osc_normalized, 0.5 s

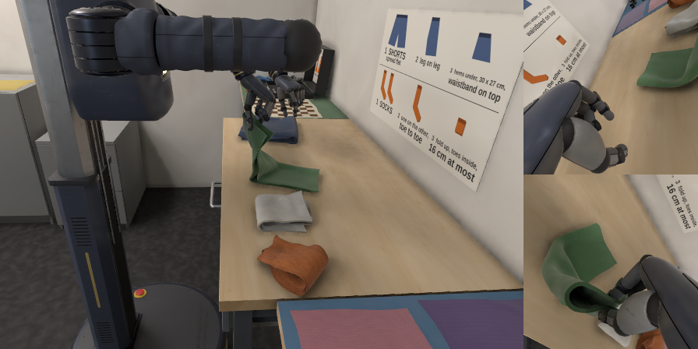R 351 39 314, -19 -26 -94, 98 3 -21, 0, tips 15 36 125, 17 51 126, 7 45 63, -10 43 56, -22 41 51. L 493 294 279, 13 -23 -97, -48 84 -26, 22, tips 15 -21 124, 15 -73 125, 6 -43 74, -10 -40 66, -21 -39 60. Base. Camera 279 -875 624, 9 89 -45, 100 -8 4

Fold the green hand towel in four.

[0.012, -0.131, 0.000, 0.001, -0.003, -0.098, 1.00, 0.000, 0.000, 0.000, 0.000, 0.000, 0.000, 0.000, 0.000, 0.000, 0.000, 0.000, 0.000, 0.000, 0.000, 0.000, 0.104, -0.195, 0.001, -0.001, 0.007, -0.107, 0.54, 0.000, 0.000, 0.000, 0.000, 0.000, 0.000, 0.000, 0.000, 0.000, 0.000, 0.000, 0.000, 0.000, 0.000, 0.000, 0.000, 0.000, 0.075]
